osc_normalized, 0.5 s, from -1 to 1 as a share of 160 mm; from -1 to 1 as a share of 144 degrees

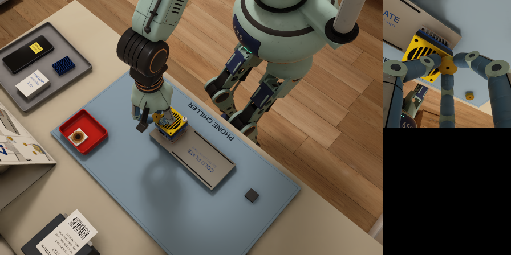R 464 180 114, -1 0 -100, 34 -94 0, 18, tips 0 -17 146, 16 8 146, -14 9 146. Base. Camera 602 598 888, -23 -40 -89, -86 51 -1

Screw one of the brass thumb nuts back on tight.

[-0.002, -0.002, -0.005, -0.001, 0.000, -0.421, 0.95, 0.000, 0.000, 0.000, 0.000, 0.000, 0.000, -0.008, -0.009, 0.000, 0.000, 0.000, 0.000]
